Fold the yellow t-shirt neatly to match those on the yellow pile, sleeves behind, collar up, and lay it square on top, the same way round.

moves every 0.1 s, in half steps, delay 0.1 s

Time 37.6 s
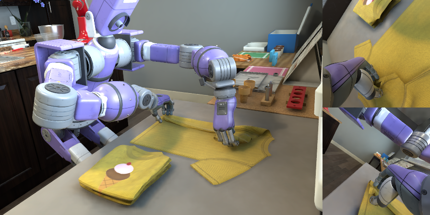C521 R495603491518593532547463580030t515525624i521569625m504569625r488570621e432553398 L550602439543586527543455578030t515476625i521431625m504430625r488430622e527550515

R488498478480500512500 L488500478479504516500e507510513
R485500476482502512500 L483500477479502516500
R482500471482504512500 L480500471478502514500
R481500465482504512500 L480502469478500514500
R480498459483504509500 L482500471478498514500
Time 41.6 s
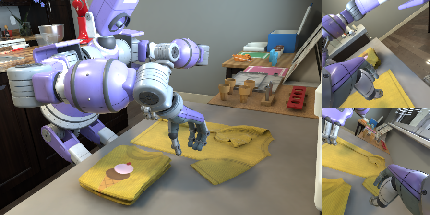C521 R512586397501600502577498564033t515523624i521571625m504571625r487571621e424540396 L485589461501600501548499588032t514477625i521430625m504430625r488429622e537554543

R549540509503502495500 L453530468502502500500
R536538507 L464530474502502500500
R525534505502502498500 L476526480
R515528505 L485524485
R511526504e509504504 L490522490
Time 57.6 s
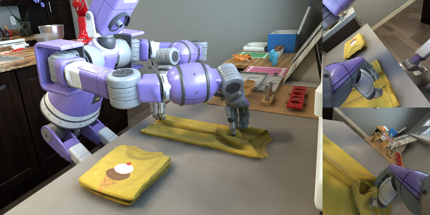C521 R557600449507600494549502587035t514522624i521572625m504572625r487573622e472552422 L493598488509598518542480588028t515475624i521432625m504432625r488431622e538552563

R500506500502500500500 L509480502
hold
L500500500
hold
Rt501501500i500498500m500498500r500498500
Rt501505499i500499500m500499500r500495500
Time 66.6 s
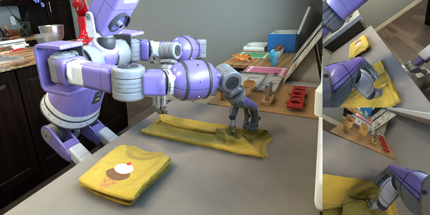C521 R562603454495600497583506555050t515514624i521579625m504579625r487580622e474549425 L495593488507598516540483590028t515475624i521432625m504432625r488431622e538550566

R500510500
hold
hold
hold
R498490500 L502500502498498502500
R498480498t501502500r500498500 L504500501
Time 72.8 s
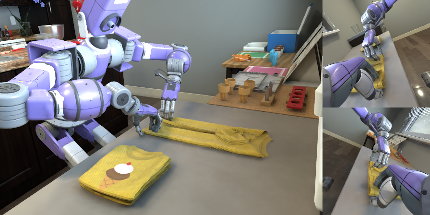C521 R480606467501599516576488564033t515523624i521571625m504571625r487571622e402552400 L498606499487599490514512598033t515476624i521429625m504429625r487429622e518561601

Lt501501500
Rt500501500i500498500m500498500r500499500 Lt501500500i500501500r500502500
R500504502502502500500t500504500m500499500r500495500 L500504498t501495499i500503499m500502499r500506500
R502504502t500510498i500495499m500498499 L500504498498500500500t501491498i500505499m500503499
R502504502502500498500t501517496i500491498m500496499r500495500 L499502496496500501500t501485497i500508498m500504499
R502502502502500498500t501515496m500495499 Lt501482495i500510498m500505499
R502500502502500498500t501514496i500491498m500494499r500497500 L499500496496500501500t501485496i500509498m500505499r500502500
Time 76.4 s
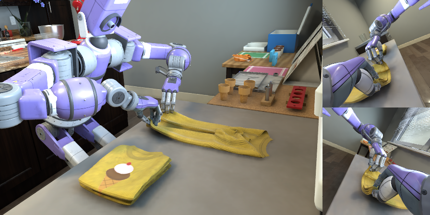C521 R484597469513595527576473559000t516543622i521558625m504557625r487553622e398552400 L499597496484595474510528596003t516460622i521443624m504442625r487445622e516560605

R517460491509518502500 L517460491496482509500
R520460488509520502500 L518460490496480509500e501482504
R522460488511520502500 L522460490498480511500
R526460485511520502500 L526460487498480511500
R527460482511522502500 L529460484496480511500
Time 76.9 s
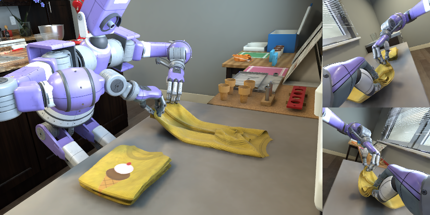C521 R489587466516593533586470542000t516543622i521558625m504557625r487553622e397548400 L504587493481593469491530595003t516460622i521443624m504442625r487445622e516556605

R531460480511522502500i499488495 L533460483496478509500
R535460479511522502500 L535460483496478509500
R539462478511522502500 L539462480496478511500
R540464476511524502500 L542464477496476511500
R544464475511524502500 L544464477496476511500
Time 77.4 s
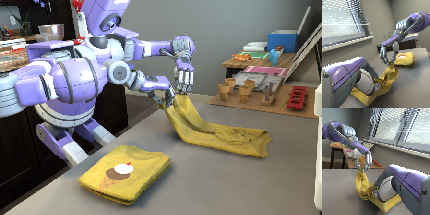C521 R498576461521590538593469521000t515543622i520557625m504557625r487553622e400546400 L513576488478590462470531590003t515460622i521443624m504442625r487445622e518554602

R548466472513524502500 L548464474496476511500
R549468470513524502500 L552468474496476511500
R549470470513524502500e527486501 L552472472496476511500e515490473
R551472470511524502500 L553474471494476511500
R553478469511524502500 L553476471496476511500t501496499i499503499
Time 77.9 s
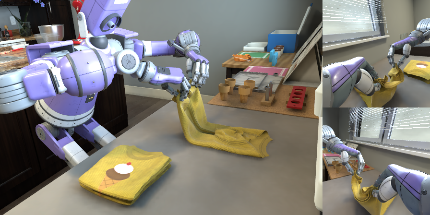C521 R511567453528586543595470497000t515543622i520557625m504557625r487553622e407543400 L526567480478586454448530580002t515460622i521443624m504442625r487445622e522553596

R557480469511524502500 L557480470496476511500t501497500
R557486467511524502500 L557484470496476511500t501496499
R555494467509518504500 L557494470498482511500t501497499r500501500
R549502470507510505500e538494507 L550502472502490508500i500503500m500502500
R531504482 L531504482
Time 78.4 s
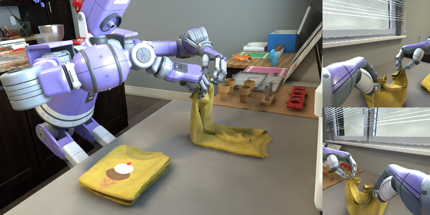C521 R527564444533583545594475476000t515543622i520557625m504557625r487553622e418542401 L542564472478583448431525568002t515459622i520443624m504442625r487446622e526553585

R511502494 L511502494
R500500500500500500500 Lt501496499i500504499r500501500
hold
Lt501495499
Lm500502499
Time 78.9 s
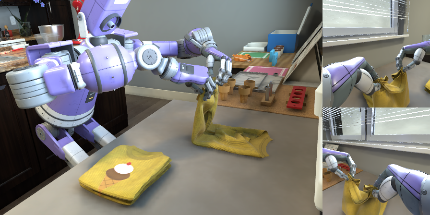C521 R528564443533583545594476476000t515543622i520557625m504557625r487553622e419541402 L543564471479583448430524568002t515460623i521444625m504443625r487447622e527553584

Lr500501500
Lt501495498
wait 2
Li500504499
hold
R511502492500502502500 L513502495500498502500
R530508476503504506500 L538508486501496506500
R546516463505504507500 L555516481502496508500e507500472
R549520458505506507500 L561520480502494510500e508498468
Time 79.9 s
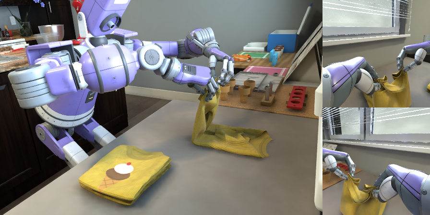C521 R531565441532583546594478475000t515543622i520557625m504557625r487553622e422542402 L546564470478583448429523567001t515460623i521444625m504444625r487448622e527553582

R545520461505506505500 L558520483503494507500
R544524463505506505500 L556522483503494507500
R544526465505506505500 L551526482502494508500
R543530469505508507500 L549530478502494508500
R540532476505506507500 L543532479503494507500
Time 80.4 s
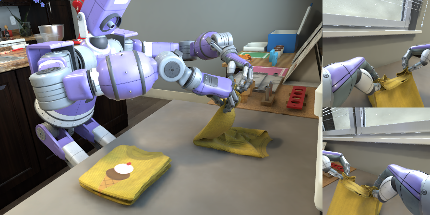C521 R543571431529582549594485469000t515543622i520557625m504557625r487553622e432545405 L561570465473582449424515564001t515460623i521444625m504444625r487448622e529554573

R539532478505506505500 L539532478503494507500
R537534479505506505500e538512519 L537534481502494508500
R533536479505506505500e532510518 L533536481502494508500
R529538484505506505500 L529536484503494506500
R526540485505506507500 L526538485503494506500
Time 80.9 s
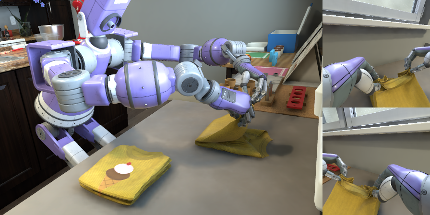C521 R553579425527581552593492464000t515543622i520557625m504557625r487553622e442548410 L571579459470581449421508560001t515460623i521444625m504444624r487448622e530557562

R524536487505506505500 L524538487502494508500
R520536488505506505500 L520538490502494508500
R517538491503506506500 L517536493503494506500
R513536491503506506500 L513534493503496506500
R509528494503504504500 L509528494501496504500
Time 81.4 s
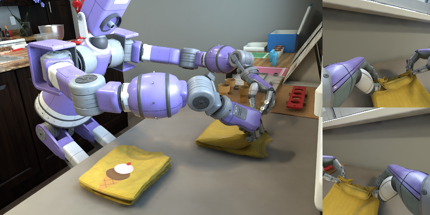C521 R558589422525580554591499459000t515543622i520557625m504557625r487553622e450553415 L577589456467580450417501556001t515460623i521444625m504444624r487448622e529560554

R504514497 L506514497
hold
hold
L500500500
hold
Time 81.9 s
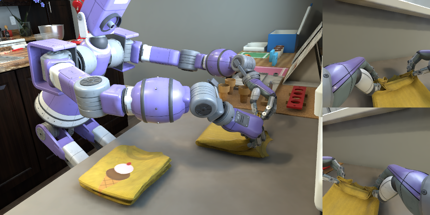C521 R560593422525580555591501458000t515543622i520557625m504557625r487553622e451555416 L578593456466580450417500555001t515460623i521444625m504444624r487448622e528561552

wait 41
R502506500500500502500 L500506498500500502500
R504512501503500504500 L502512498503500504500
R506520501503502504500 L504518497503498504500
R506522501503502504500 L506520499501498504500
R506522501503502504500 L504522497501498506500
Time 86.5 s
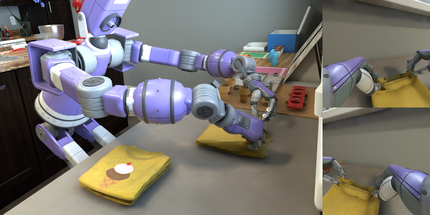C521 R560595422524580556590503457000t515543622i520557625m504557625r487553622e453556418 L579595455465580450416498555001t515460623i521444625m504444624r487448622e528562551

R506520501503502504500 L504522497
R507520503 L504520497503498504500
R504516501502500502500 L504516499
R502508500 L502508498500500502500
R502502500500500502500
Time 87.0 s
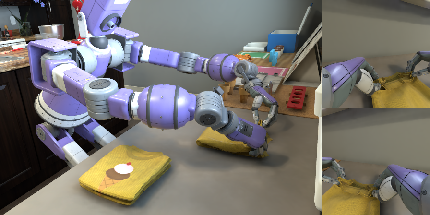C521 R562600422522579557590506456000t515543622i520557625m504556625r487553622e456558421 L580600455463579451416494553001t515460623i521444625m504444624r487448622e527563547

hold
R500500500
Ri500488496
R502500498t502509497i500491497m500497499r500502500 L504500499t501497499i500502499m499500500r500498500
R503500495t501500500i501497499m500501500r500505500 L506500499t500502501i500499500m500498501r500495500
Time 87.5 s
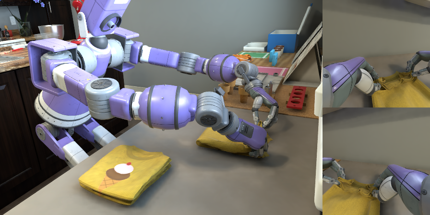C521 R562600422522579557590507456000t515543622i520557625m504556625r487553622e456558421 L580600454462579451416493554001t515460623i521444625m504444624r487448622e527564547

R505498495t500489502i501506500m500507501r500508499 L508498498t500510502i500493501m500493501r500489500
R505498495t500491502i500502500m500503501r500506500 L508498498t500507502i500496501m500496501r500493500
R505498495t500485502i500508500m500508500r500509500 L508498498t500511501i500492500m500493500r500491500
R505500495t500495501i500502500m500502500r500504500 L508500498t500502500i500499500m500499500r500499500
R505498495t500493500i500507500m500507500r500508500 L508498498t500506500i500495500m500495500r500494500
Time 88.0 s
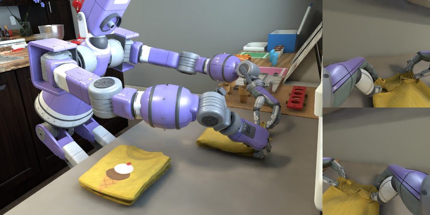C521 R563600421522579557590507456014t515533624i521561625m504561625r487561622e458558423 L581600454462578451416493554015t515468625i521438626m504438625r487438622e526563544

R505498495t500495500i500506500m500506500r500506500 L506500499t500505500i500494500m500494500r500494500
L504500499
hold
Li500499500
Lt500501500
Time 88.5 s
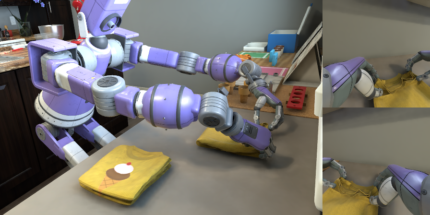C521 R564600420522579557590507456030t515525624i521569625m504570625r487570622e460558425 L583600454462579451416493554030t515475625i521431626m504431625r487430622e526562542

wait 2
R503496504497506494500t500498500i500502500m500502500r500503500 L498496498497494494500t500503500i500498500m500498500r500498500
R502492508494512489500t500497500i500503500 L493490495494488489500t500502500e509504547
R500490512493512485500t500496500i500504500m500504500r500504500e462492463 L489490496493486485500t500504500i500496500m500496500r500496500
R500490512493512483500i500502500m500502500r500502500 L489492494493488485500t500502500i500498500m500498500r500498500
R500494512493512485500t500495500i500504500m500504500r500504500 L491496494491488487500t500505500i500496500m500495500r500496500
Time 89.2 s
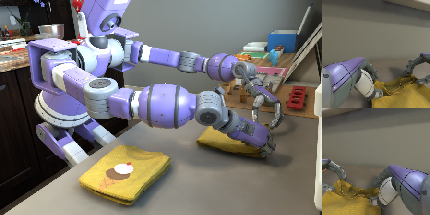C521 R564599421531579553587499451035t515522624i521572625m504572625r487573622e455557420 L582598453472579446412501548034t515478625i521428626m504428625r487428622e528563550

R500494512493512485500t500497500i500502500m500502500r500502500 L491496494491486487500t500502500i500499500m500499500r500499500
R500496512493512487500t500495500i500505500m500505500r500505500 L489496496491486487500t500505500i500495500m500495500r500495500
R498498511493512487500t500498500i500502500m500502500r500502500 L489498496493488487500t500502500i500498500m500499500r500498500
R498502513493512487500t500496500i500504500m500505500r500505500 L491500494493488487500t500505500i500495500m500495500r500495500
R500500512493510487500t500498500i500502500m500502500r500502500e489510494 L490502492493490487500t500501500i500499500m500499500r500499500
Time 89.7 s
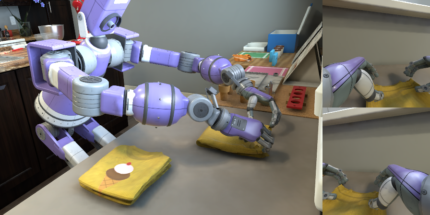C521 R565597423546578543580485442046t515517624i521577625m504577625r487578622e449554415 L580597451488578438408515537045t515483625i521423626m504423625r487423622e528564557

R501502514496510489500t500496500i500504500m500504500r500504500e493520497 L488502492494490489500t500505500i500496500m500495500r500496500
R501502514496510491500t500498500i500502500m500502500r500502500 L488502492494490491500t501502500i500499500m500499500r500498500
R500504512494510491500t500496500i500504500m500504500r500504500 L489506494494492491500t501505500i500496500m500496500r500495500
R501504506494508489500 L493504495494492491500i500497500r500497500e494520501
R502508502496508491500r500502500 L501506496494492491500
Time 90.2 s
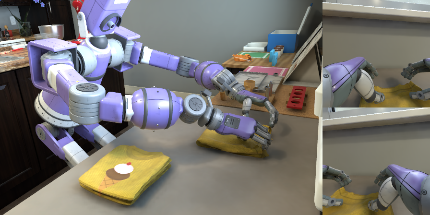C521 R565598427557575534572474436054t515513624i521581625m504581625r487582622e447559414 L578598449501575433407526527053t515487625i521420626m504419625r487419622e526571558

R507508495497508493500 L507506495494494491500t500501500
R515508491497506493500 L515510493497494493500
R520512488497504493500 L520512490497494494500
R522510488497504494500 L524510489497496494500
R522508486497504496500 L525508491497496494500
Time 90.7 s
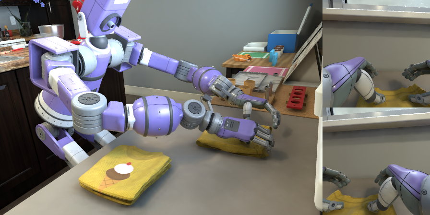C521 R568600425564571528566466433058t515511624i521583625m504583625r487584622e447567416 L580599448511571431408533521058t515490625i521417626m504417625r487417622e524575556

R519504484497504496500 L523506493
R517506482497504496500 L523506493500496498500
R519504482 L525502493
R521502482 L527500493500498498500
R520500480 L529500494
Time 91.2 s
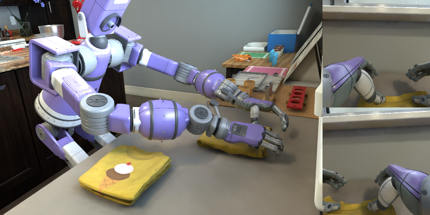C521 R574601421567570525563463432058t515511624i521583625m504583625r487584622e451569420 L587601445514570430408536518058t515490625i521417626m504417625r487417622e524576550

R519498480 L527500495
R513496483 L522496498
R506496489 L513494502500502500500
R501490494502498502500 L505490503500502502500
R499482496503496504500 L505484505501502504500
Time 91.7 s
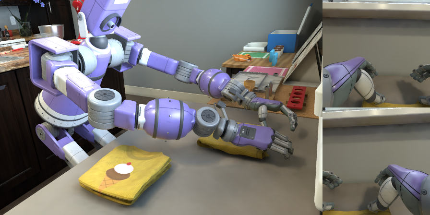C521 R577601416567570525563463432058t515511624i521583625m504583625r487584622e456566423 L593601444515570430409537518058t515490625i521417626m504417625r487417622e524573546

R497474496503496504500 L501476504503504504500e512468508
R495468497501498504500e498456488 L499468504503504504500
R494464499501498504500 L497464505503504506500
R492464500503496504500 L495464505
R494476501 L496474503
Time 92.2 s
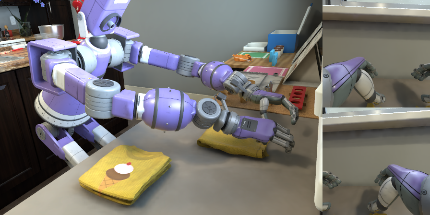C521 R577594416564571528566466433058t515511624i521583625m504583625r487584622e456557420 L593594446510572431408533521058t515490625i521417626m504417625r487417622e526566548

R498490500500500502500
hold
L500500500
R498500502i500499500m500499500r500499500 L496498501t500499500
R487498509498498502500 L485496507504502499500
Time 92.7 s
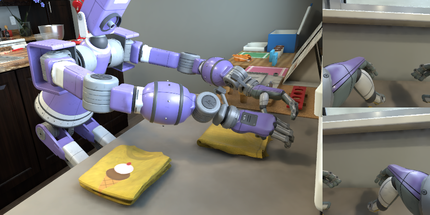C521 R576591416563572529567468433058t515511624i521583625m504583625r487584622e455553419 L592591446509572431408532522058t515490625i521417626m504417625r487417622e527564549

R474496515494496503500t500501500i500498500m500498500r500498500 L474496513506504499500r500501500
R463492521493494505500t500505500i500498500m500499500 L463494519508506498500t500495500i500503500m500502500
R458494525491494508500t500502500m500498500r500498500 L457496521510506498500t500498500i500502500r500502500
R456494527491494508500t500504500i500498500 L454496523511506496500t500496500i500502500e506490540
R453498530491494508500t501508500i500495500m500497500r500498500 L450496524513506495500t500491499i500506499m500504499r500503500
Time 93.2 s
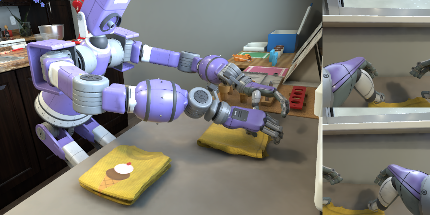C521 R569590420559576528571467437053t515513624i521581625m504582625r487582622e449552414 L585590450508575435409532526053t515486625i521419626m504418625r487418622e528564556

R451498532491492508500t500501500i500499500m500499500e467482478 L448496524513508495500t500499500i500501500m500501500
R450496534490492510500t500506500i500496500m500497500r500497500 L444498525514508497500t500494499i500504499m500503499r500503500
R449496532488492511500t500498500i500499500 L444498525514508497500t500501500i499500500m500500501
R450500534488492511500t499500500i500498500m500497500r500497500 L444498525515508495500i500502500m500502500r500503500
R450500534488492511500t500499500 L444500525515508495500t500499500m500501500
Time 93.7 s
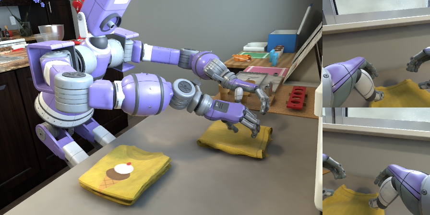C521 R556589428552582523577467445044t515519624i521577625m504578625r487579622e440548409 L571589457508582444412533536044t515481624i521423625m504422625r487421622e529562566

R451500532490492510500t500501500i500499500m500498500r500498500e477478488 L448500524516508497500t500493499i500504500m500502499r500502500e501482524
R451504532490490510500t500504500i500498500 L449502522516510497500t500499500i500501500m500501500e500482522
R453508532488490511500t500502500m500498500r500498500 L449506522513510495500t500496500i500503500m500502500r500502500e500486520
R457512529488492511500t500504500i500497500 L451512522513508495500t500503500i500500501
R459516528489492508500t500501500i500498500m500498500r500498500 L455516521513508495500t500499500i500501500m500500501r500502500
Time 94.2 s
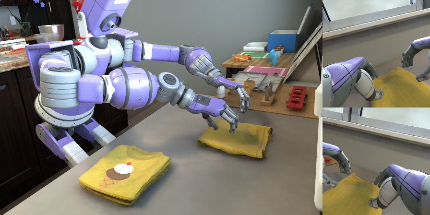C521 R542590437543589518583469455041t515520625i521575625m504576625r487576622e434544406 L557590463508589454417531546039t515478624i521426625m504423625r487424622e529558573

R462516526489492508500t500504500i500498500 L458516516513508495500t500502500m500502500
R466518523489492508500t500499500m500498500r500498500 L462518516513508495500r500502500
R470518522491494508500t500499500 L466518515511506496500t500499500i500502500m500501500r500501500
R473518519491494508500t500499500 L468518514510506498500t500494499i500505499m500501499r500501500
R477516517493494505500e498492500 L474516511510506498500t500500501i500501500m500501500
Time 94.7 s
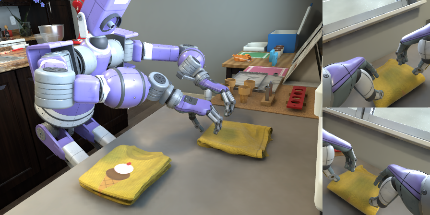C521 R532595443535593511588471463037t515521625i521572625m504573625r487573622e431544405 L546594469510593464422529555038t515479624i521427625m504426625r487427622e528558575

R480512514495496505500e500492500 L479514508507504497500t500495500i500502500m500503500
R487508509496498503500 L487508505t500503501i500498501m500502501
Lm500501500
hold
Li500499500
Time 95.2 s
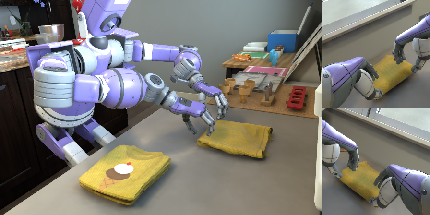C521 R528597446532594508590472467037t515521625i521572625m504573625r487573622e431544405 L542597471510594469424528559035t515478625i521428626m504428625r487427622e528559576

hold
R500506502 L500506498
R500510502 L500510498
R500514502 L498516500
R500518502 L498518500e500498498
R500520502 L498520500e498504498
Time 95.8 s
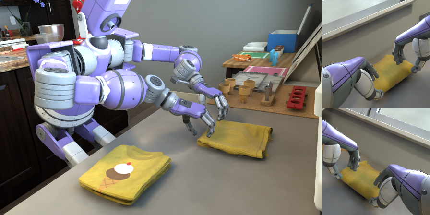C521 R528599446532594508590472467037t515521625i521572625m504573625r487573622e432545405 L542599471510594469424528559036t515478625i521428626m504428625r487427622e528560576

R500520500 L500518498e498508498
R498520500 L498520498
R498518500 L498518500
R500516500 L498516500
R500514500 L500514500
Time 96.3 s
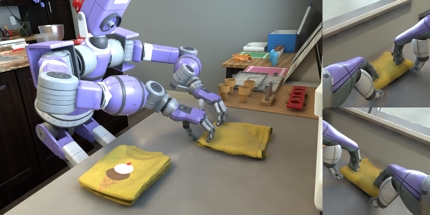C521 R528604446532594508590472467037t515521625i521572625m504573625r487573622e432548405 L541604470510594469424528559036t515478625i521428626m504428625r487427622e527562575

hold
R500508500
hold
hold
R502508500497500496500t500501500i500498500m500498500r500498500 L502504500499500496500t500499500i500502500m500502500r500502500
R502508500495500493500t501504500m500499500r500494500 L502504500497500493500t500495499i500503499m500501500r500506500
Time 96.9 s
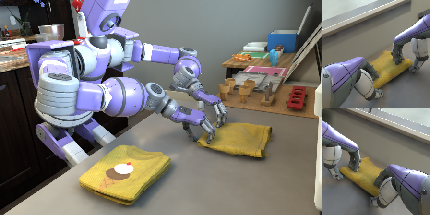C521 R528605446532594508590472467036t515522624i521572625m504573625r487573622e432548405 L541605470511594469424528559036t515478625i521428626m504428625r487427622e527563575

R502508498496500491500t501512498i500493499m500497499 L502504498496500491500t500488498i500507499m500503500r500506500
R504506497497500493500t501515497i500492499m500496499r500495500 L504504497497500493500t501484496i500509498m500503499r500505500
R504504497497500493500t501519494i500488497m500493498r500496500 L504502497497500494500t501480494i500511497m500506498r500503500
R504502499497500493500t501516494i499490497m500493498r500496500 L504500499497500494500t502481494i499512497m500507498r500504500
R502502500497500494500t501511496i499492498m500494499r500496500 L502500500495500493500t501488496
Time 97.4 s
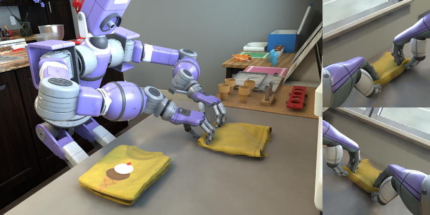C521 R529606446539592504588465468010t516540620i521562624m504566624r487566622e432551405 L542606470517592466426535558009t516460620i521438623m504433624r487434622e527565576

R502502500497500494500 L502500498495500493500t501492497m500504499r500503500
R502502500497500493500i500493499m500496500r500498500 L502500498497500493500i500508498m500504500r500503500
R502502500496500491500t501509497i500492498m501495499r500497500 L502500498497500493500t501493498r500503500
R502502500494500491500 L502502498494500491500r500503500
R502502500494500491500t501511497i500491497m500495499r500497500 L502502500494500489500t501490497i500510497m500504499r500503500
